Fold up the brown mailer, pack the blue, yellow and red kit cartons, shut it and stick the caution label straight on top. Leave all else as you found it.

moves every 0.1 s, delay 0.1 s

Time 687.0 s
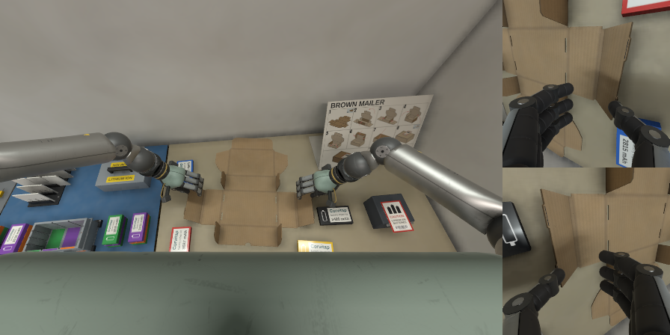C560 R557682324457590501410457504048t500460646i523526647m500526647r477526647e629597266 L448681326546589499411546503049t500541646i523475647m500475647r477475647e376570283 E500560

R495502498t500512500 Lt500487499
Rt500515499 Lt500484499
Rt500516498 Lt500483498
Rt500517498 Lt500482498
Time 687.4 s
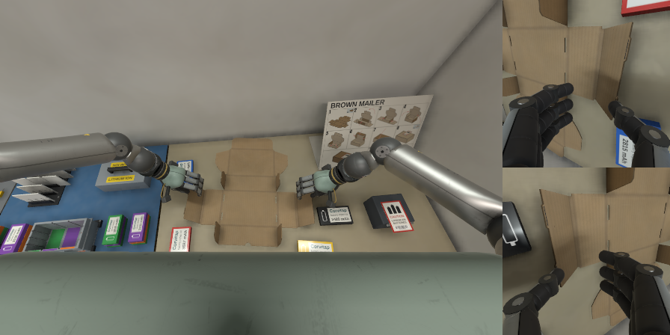C560 R557682324457590501410457504046t500462647i523526647m500526647r477526647e630597266 L448681326546589499411546503046t500538646i523475647m500475647r477475647e376570283 E500560

Rt500516497 Lt500484498
Rt500514498 Lt500487498
Rt500510498 Lt500491499
Lt500497500
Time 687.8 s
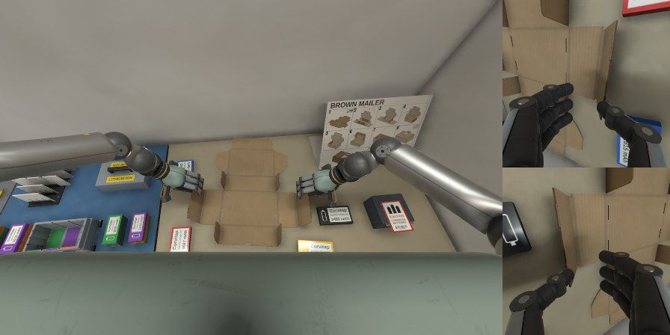C560 R557682324457590502410457504031t500477644i523526647m500526647r477526647e629597266 L449681327547589499412547503029t500521643i523475647m500475647r477475647e376570283 E500560

Rt500500501 Lt500503502
Rt500496502 Lt500507503
Rt500492503 Lt500510503
Rt500490504 Lt500512504
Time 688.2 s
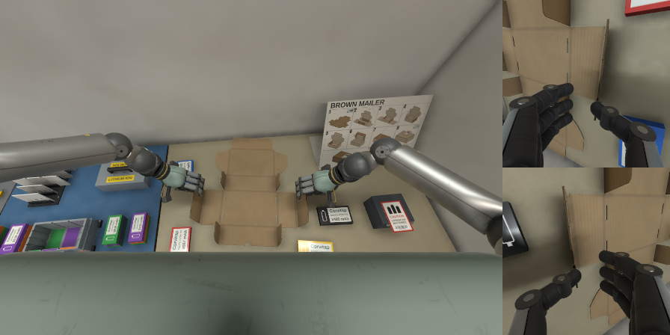C560 R556682324456590501410456504024t500484642i523526647m500526647r477526647e629597265 L449681326548588499412548503023t500515642i523475647m500475647r477475647e376571283 E500560

R499500498t500488504 L500499499t500514504
R501493496t500487504 L496492499499499499500t500515504
R492489491500500498500t500488503 L491492499t500513503
R473492484500500491500t500495501e490505513 L486500499t500504500
